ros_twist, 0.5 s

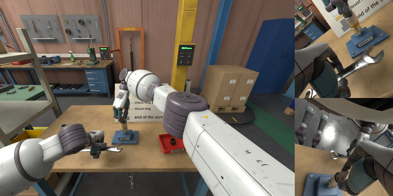R 746 237 160, 0 1 -100, -96 27 1, 7, tips 21 39 152, 24 78 154, 9 54 90. L 593 326 52, 1 6 -100, -98 -20 -2, 7, tips 25 -39 133, 26 -77 135, 9 -55 79. Base. Camera 215 13 592, 88 13 -47, 14 -99 0

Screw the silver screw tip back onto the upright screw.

right_twist: {linear: {x: 0.002, y: 0.000, z: 0.002}, angular: {x: 0.00, y: 0.00, z: -0.58}}
right_gripper: {position: 0.000}
right_thumb: {thumb_x: 0.003, thumb_y: 0.029, thumb_z: -0.013}
right_index: {index_x: 0.005, index_y: -0.028, index_z: -0.014}
right_middle: {middle_x: 0.000, middle_y: 0.000, middle_z: -0.015}
left_twist: {linear: {x: 0.000, y: 0.000, z: 0.000}, angular: {x: 0.00, y: 0.00, z: 0.00}}
left_gripper: {position: 0.000}
left_thumb: {thumb_x: 0.000, thumb_y: 0.000, thumb_z: 0.000}
left_index: {index_x: 0.000, index_y: 0.000, index_z: 0.000}
left_middle: {middle_x: 0.000, middle_y: 0.000, middle_z: 0.000}
cmd_vel: {linear: {x: 0.000, y: 0.000}, angular: {z: 0.000}}
